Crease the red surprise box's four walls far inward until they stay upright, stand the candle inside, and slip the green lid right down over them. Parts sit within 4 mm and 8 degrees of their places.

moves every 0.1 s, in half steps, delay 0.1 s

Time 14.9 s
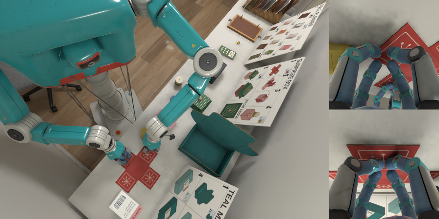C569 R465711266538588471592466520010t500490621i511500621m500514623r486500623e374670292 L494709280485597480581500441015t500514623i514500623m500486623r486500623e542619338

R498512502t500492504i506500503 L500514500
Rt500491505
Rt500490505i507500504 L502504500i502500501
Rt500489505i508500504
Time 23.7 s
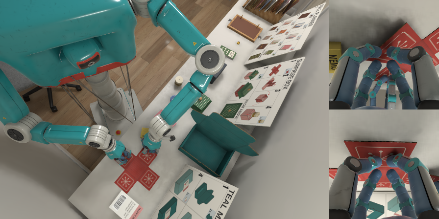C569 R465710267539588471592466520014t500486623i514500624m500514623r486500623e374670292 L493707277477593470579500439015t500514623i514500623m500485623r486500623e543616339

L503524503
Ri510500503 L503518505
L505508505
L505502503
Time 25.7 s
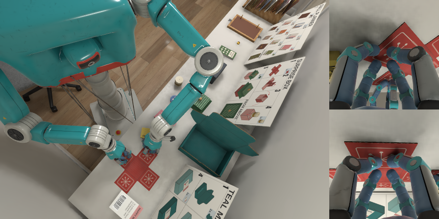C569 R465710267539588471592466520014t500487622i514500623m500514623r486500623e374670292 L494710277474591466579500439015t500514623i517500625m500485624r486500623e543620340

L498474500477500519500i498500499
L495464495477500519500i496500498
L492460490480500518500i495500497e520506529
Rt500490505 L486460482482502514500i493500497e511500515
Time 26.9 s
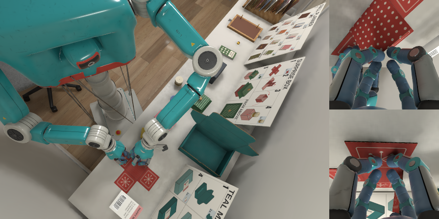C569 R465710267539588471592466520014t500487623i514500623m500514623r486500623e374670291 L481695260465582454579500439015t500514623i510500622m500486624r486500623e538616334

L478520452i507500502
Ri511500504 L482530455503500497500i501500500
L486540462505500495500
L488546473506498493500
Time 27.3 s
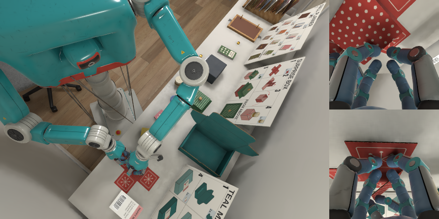C569 R465710267539588471592466520014t500487623i514500623m500514623r486500623e374670291 L477701252466583456579500439015t500514623i516500624m500486624r486500623e530620329

L490546481506498493500
L494530490
hold
L500502500500500500500
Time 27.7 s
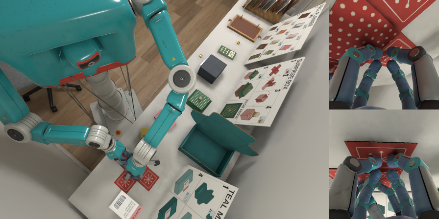C569 R465710267539588471592466520014t500487623i514500623m500514623r486500623e374670291 L475708249469586459579500439015t500514623i512500622m500486624r486500623e522627326

hold
Rt500489503i511500503 Li504500502
L502496500502500500500i505500502
L508472508507500495500
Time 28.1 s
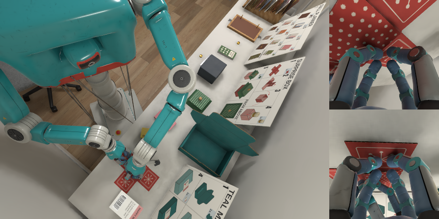C569 R465710267539588471592466520014t500487622i514500623m500514623r486500623e374670291 L475708249469586459579500439015t500514623i511500622m500486624r486500623e522627326

Rt500489504i511500504 L518444520512500491500i505500502
L526438531518500486500i501500501
Rt500497502i501500501m500496498r504500498 L532444538523500481500i499500500
Rt500503499i493500497m500491495r509500495 L532446538527500480500
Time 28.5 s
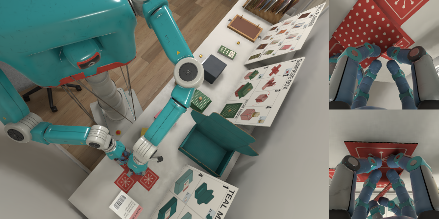C569 R465710267539588471592466520014t500487622i514500622m500514623r486500623e374670291 L480698254476592469579500439015t500514623i516500624m500486624r486500623e525618325

Rt500505498i491500496m500489495r511500495 L527450535527498480500
Rm500492496r508500496 L517468522522486486500
Rm500496498 L508484510514472493500
Rt500498502m500497499r503500499 L503492505511468496500
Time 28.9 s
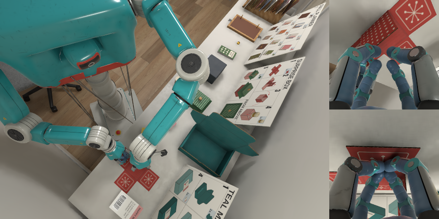C569 R465712266538588471592467520001t500493619i508500619m500507620r492500620e373670292 L485690261490598485586501448015t500514623i515500624m500486624r486500623e525606324

Ri499500500m500499499r502500499 L503494503509466498500
Rt500497503i500500501m500499500r501500500 L503494503509466498500
Ri501500501m500501500r500500499 L503494505509466498500
Rt500496503i502500502m500501501r499500501 L503494505509466498500
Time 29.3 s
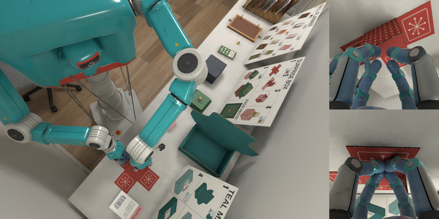C569 R465712266538588471592467520002t500493619i508500620m500508620r492500621e373670292 L486689262494599489595502469015t500514623i515500624m500486624r486500623e523605323

Rt500495503i503500502m500502501r498500501 L503494505509466498500
Ri504500502m500502501r498500501 L503494505509466498500
Rt500494503m500502501r498500501 L505494503509466498500
Ri505500503m500502501r498500501 L505492503509466498500
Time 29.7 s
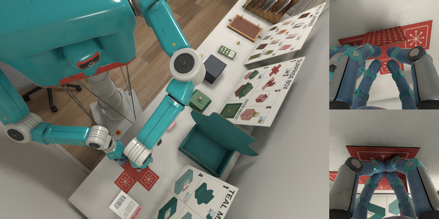C569 R465712266538588471592467520004t500493619i508500620m500510621r490500622e373670292 L486688263498600495600502495015t500514623i515500624m500486624r486500623e521604322

Rm500502501r498500501 L503494503509470498500
Rt500494504 L502496502505482497500
hold
Ri506500503m500501500r499500500
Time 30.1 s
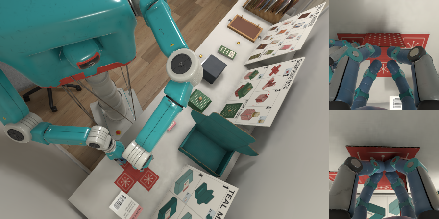C569 R465711266538588471592467520006t500492619i508500620m500512622r488500622e373670292 L487687264500600500599500513015t500514623i515500624m500486624r486500623e519604321

hold
R500504502 L500502500
R498484502502504500500 L500524502
R492460498502510500500 L500546502500502500500
R482438490508514502500t500496502m500502501r498500501 L498546502
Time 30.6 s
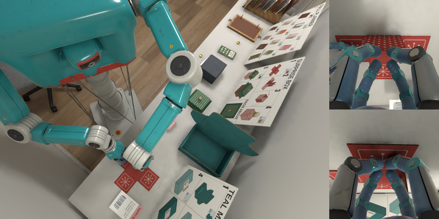C569 R464709266537588471593467517011t500488622i512500622m500513622r487500622e373670292 L487691264500600500599500512015t500514623i515500624m500486624r486500623e519605321

R467432484518514504500 L498540502
R457438482522516503500 L498544500
R452448479524518503500 L496548499
R452454477526518504500 L498530500
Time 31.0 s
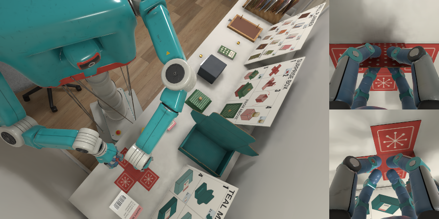C569 R457696263532592479595467502015t500486623i513500623m500514623r486500623e372667288 L487702264500600500599500512015t500514623i515500624m500486624r486500623e516613320

R455458480526516504500
R472472489516510502500
R490490498 L500498502
hold
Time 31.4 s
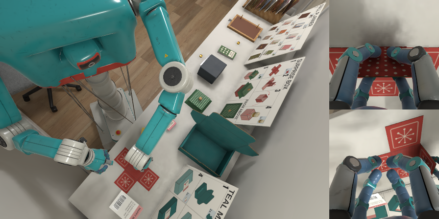C569 R449690259529595490595470488015t500486623i513500623m500514623r486500623e369665285 L487704263500600500599500512015t500514623i515500624m500486624r486500623e515616320

hold
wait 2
L498496502
L497494503
hold
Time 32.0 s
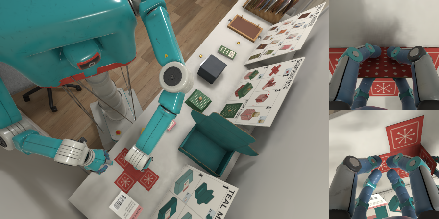C569 R449690259529595490595470488015t500486623i513500623m500514623r486500623e369665285 L487704263500600500599500512015t500514623i515500624m500486624r486500623e515616320

hold
hold
Lt500496501i495500500m500505500r505500500
hold
Lt500499500i497500499m500503499r502500499
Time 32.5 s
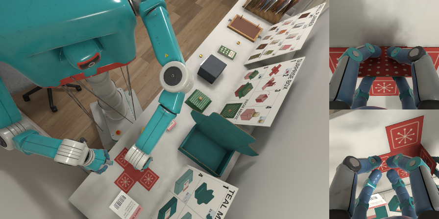C569 R449690259529595490595470488015t500486623i513500623m500514623r486500623e369665285 L486704264500600500599500512014t500514623i514500624m500486624r486500623e515616320

Lt500494497i490500495m500510495r510500496
L500494500t500499500i499500500m500501500r501500500
L500490502
L502490500500508500500t500499500i497500499m500503499r502500499
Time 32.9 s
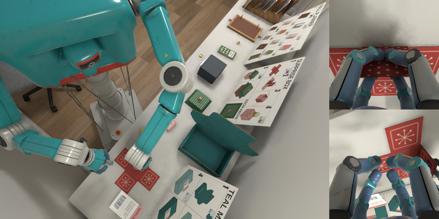C569 R449690259529595490595470488015t500486623i513500623m500514623r486500623e369665285 L486704264500600500599500512005t500510623i509500622m500491622r492500622e515615320

L504492499500522500500t500495497i491500495m500509495r508500496
L505496495500538500500t500496497i493500496m500507496r506500496
L506498491500554500500t500498498i497500498m500504498r503500498
L507498489500564500500t500500499i498500499m500502499r502500499
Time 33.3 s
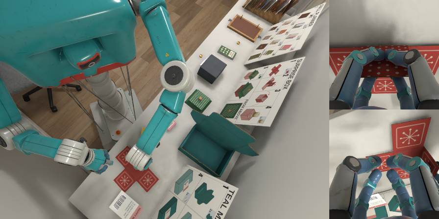C569 R449690259529595490595470488015t500486623i513500623m500514623r486500623e369665285 L487703263500600500600500496003t500509622i508500622m500492622r492500622e515615320

L505496487500568500500t500499499m500503498
L502496484500568500500t500496498i494500497m500506497r505500497
L497498485500568500500t500495498i492500496m500508496r508500496
L495498485500568498500t500494497i491500495m500509495r509500495
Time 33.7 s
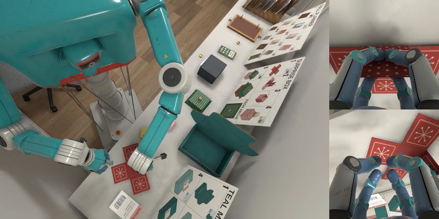C569 R449690259529595490595470488015t500486623i513500623m500514623r486500623e369665285 L489703260500600500586500448004t500509622i508500622m500492622r492500622e513618320

L491496484500566498500
L489496485500566500500t500496498i493500496r507500496
L485498484500568500500m500507496
L483498486498568500500
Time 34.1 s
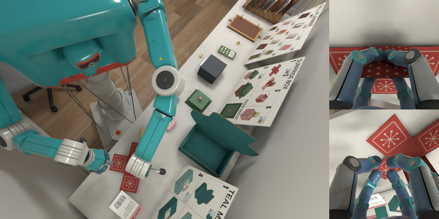C569 R449690259529595490595470488015t500486623i513500623m500514623r486500623e369665285 L487703256500600500549500413003t500508622i508500622m500492622r493500622e508620319

L480496487498568500500i494500497r506500497
L478496489500568500500t500497499
L476496490500568498500m500506497
L477498495500560498500
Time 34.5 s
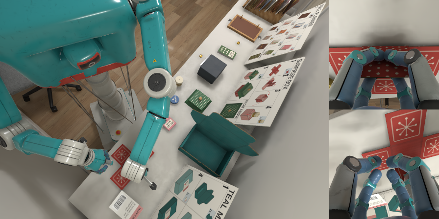C569 R449690259529595490595470488015t500486623i513500623m500514623r486500623e369665285 L483703253500600500500500400003t500509622i508500622m500492622r492500622e501623318

L482500498500546500500i495500497m500505497r505500497
L488502499500528500500t500498499i496500498r504500498
L496500501498512500500t500499499i497500498m500504498r503500498
Lm500503498
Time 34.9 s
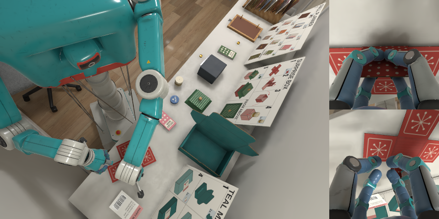C569 R449690259529595490595470488015t500486623i513500623m500514623r486500623e369665285 L479703251500600500465500406003t500509622i508500622m500492622r492500622e495625317

hold
L498496502t500497499i495500498m500505498r505500498
Lt500495498i493500496m500508496r507500496
Lt500495497i491500495m500509495r509500495
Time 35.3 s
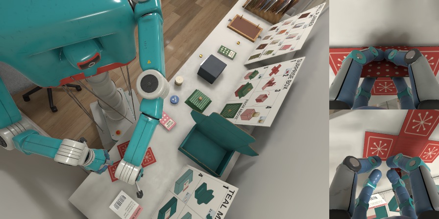C569 R449690259529595490595470488015t500486623i513500623m500514623r486500623e369665285 L479704251500600499464500407004t500509622i508500622m500492622r492500622e496624317

Li492500496r508500496
L498496502t500497498i494500497m500507496r506500497
hold
Lt500496498i493500496r507500496
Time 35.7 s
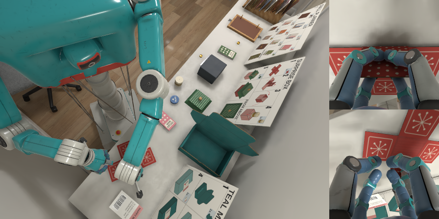C569 R449690259529595490595470488015t500486623i513500623m500514623r486500623e369665285 L479703251500600499464500407003t500508622i508500622m500492622r492500622e496624317

Li492501496m499508496
R500494500502502500500 Lt500497498i494500497m500506497r506500497
R502484490510508502500 Lt500499499i498500499m500502499r502500499
R506474481518514502500 Lt500501500i501500500m500499500r499500500
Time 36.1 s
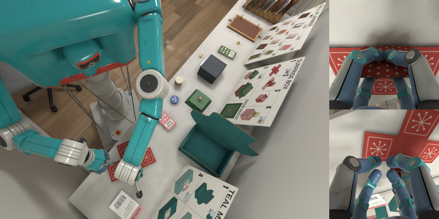C569 R449690259529595490595470487015t500486623i513500623m500514623r486500623e369665284 L479703251500600499464500407003t500509622i508500622m500492622r493500622e496624317

R510468476522518503500 Lt500502500i502500500m500498500r498500500
R509468477524518503500 L500494502t500503500i503500500m500497500r497500500
R509468477526518504500e528466478 L500478500t500504500i505500500m500496500r495500500
R509470479524516503500e519460471 L502456498t500507501i508500501m500492501r492500501
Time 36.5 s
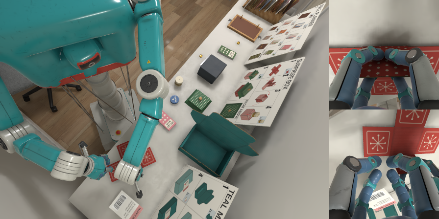C569 R451683254526596504592477469015t500486623i513500623m500514623r486500623e378658280 L479703251500600500464500407008t500511622i511500622m500490622r490500622e497623317

R503480486512510501500e508474481 L502436498502500500500
Re501494494 L500428502500498500500
R499496504500500500500 L491446521498486500500
L482470541496474501500
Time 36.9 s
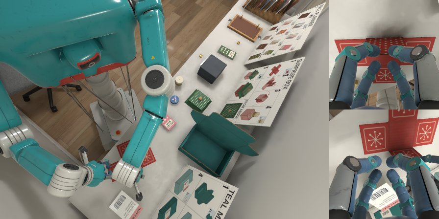C569 R452680251525596511590480462015t500486623i513500623m500514623r486500623e379655277 L479691251500600500465500406021t500517623i517500623m500483623r483500623e501616316

L480482551494466501500m500499500r499500500
L480486553494464501500
R498498502 L477484554494466501500e531458509
L477484554496466501500
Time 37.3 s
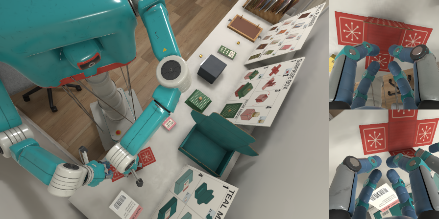C569 R452680252525596511590481462015t500486623i513500623m500514623r486500623e379655277 L475686260501600495487495401022t500518623i518500623m500482623r482500623e513607318

L478484552496466501500
L478484552494466501500
L478484552494464499500
L478484552494464499500
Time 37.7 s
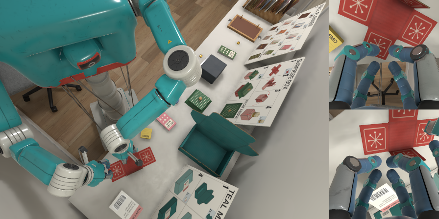C569 R452680252525596511590481462015t500486623i513500623m500514623r486500623e379655277 L470683272502600491512491401022t500518623i518500623m500482623r482500623e517599320

L478484552494466501500
L479484548496468501500
L487490530498480500500
L495496511
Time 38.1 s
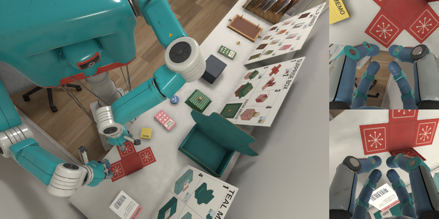C569 R452680252525596511590481462015t500486623i513500623m500514623r486500623e379655277 L465680282505599487537486408022t500518623i518500623m500482623r482500623e517593321

L499498504500498500500
hold
hold
R503526503503500495500 L492524500496500499500t500497500i496500500m500504500r503500500
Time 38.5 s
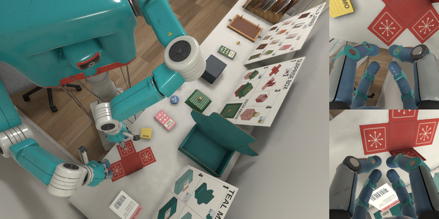C569 R452680252525596511590481462015t500486623i513500623m500514623r486500623e379655277 L465680284506599487540486410022t500518623i518500623m500482623r482500623e517592321

R510556502505498489500 L485554501493498496500t500497499i494500498m500506498r505500498
R514574503506498485500 L481572502493498496500t500489495i483500491m500517491r517500492
R514580503506498483500 L479574501491498496500t500498499i496500498m500504498r503500499
R511576505508498483500 L483572504491498496500t500492496i489500494m500511494r510500495
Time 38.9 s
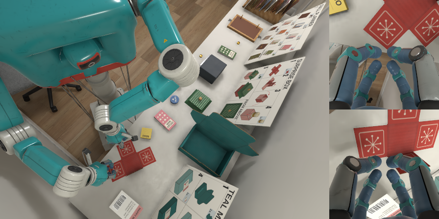C569 R454691252532594514589476462015t500486623i513500623m500514623r486500623e377659281 L462690284508598484541482411012t500513621i511500621m500488621r488500621e513599319

R509566504506498485500 L487564503490498498500t500504503i507500504m500494504r494500504
R506554501503498488500 L491554502492498498500t500499500i498500499m500502499r503500499
R500546502501498494500 L498544502t500506503i507500504m500493504r493500504e482530498
R500534502501500496500 L498532502498500500500t500503502m500496503r496500503
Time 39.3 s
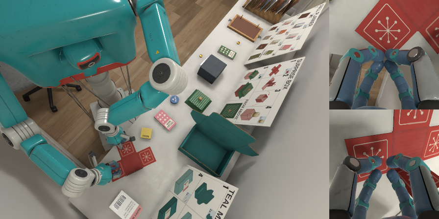C569 R457706252541589519587468462015t500486623i513500623m500514623r486500623e376664285 L459705284511597478542475413008t500511621i510500620m500490621r490500621e507610317

R500526502 L498524502498500500500m500495503r495500503
R498516502 L500512502m500498501r498500501
L502502500
Rt500495503
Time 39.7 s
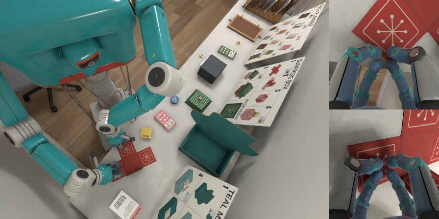C569 R457711252543588519586466463011t500490621i513500623m500514623r488500622e377665286 L459711284511597477542474413014t500514623i514500623m500487623r486500623e505614317

Rt500494503r496500502
R500512502t500493504r495500503 Lm500498501
R500514502t500492504 L503498495
R500516502r494500503 L506498491
R500518502t500491504 L509498486m500498501
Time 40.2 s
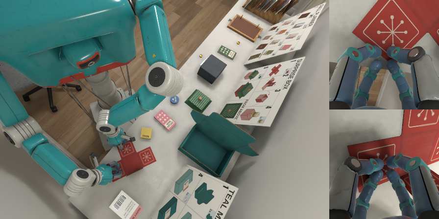C569 R457711252543588519586466463011t500490621i513500623m500514623r489500622e377665286 L459711284511597477542474413015t500515623i514500623m500487623r486500623e505614317

Rt500490505r493500504 L510498484
Rt500489505r492500504 L505498489
Rt500488505
Rt500487505r491500504
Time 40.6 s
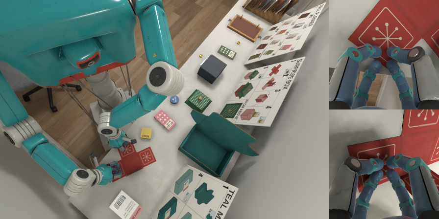C569 R457711252543588519586466463011t500490621i513500623m500514623r489500622e377665286 L461711281511597477542474413017t500515623i514500623m500484624r486500623e506614317

Rt500487506
Rt500486506r490500505 L501500496496500499500
Rt500485506r489500505 L500496500485500493500m500501500
Rt500484506r488500505 L499492504473500486500
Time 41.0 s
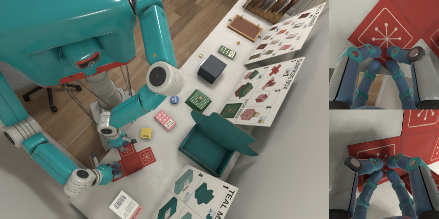C569 R457711252543588519586466463012t500489621i513500623m500514623r489500622e377665286 L461710282514595472541469414018t500515623i514500623m500484624r486500623e505613317

L497482503467500484500m500502499
R499518504502500502500t500483507r487500505 L498470502465500484500m500503499
Rt500482507 L501462496465500484500m500504498e471484493
Rr486500505 L504460491467500484500m500505498e473482494
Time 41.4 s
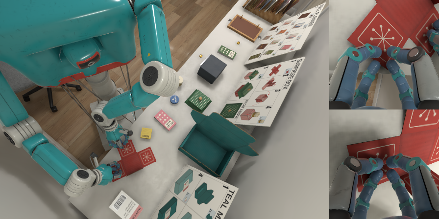C569 R457711252543588519586466463012t500489622i513500623m500514623r488500622e377665286 L460706282524585452537447424018t500515623i514500623m500483624r486500623e501612316

R497520503t500481507r486500505 L508460481472500487500e482482496
Rr485500505 L513464472481500492500m500505498
L520472457m500504499
Rt500481506r485500505 L524478448506498501500
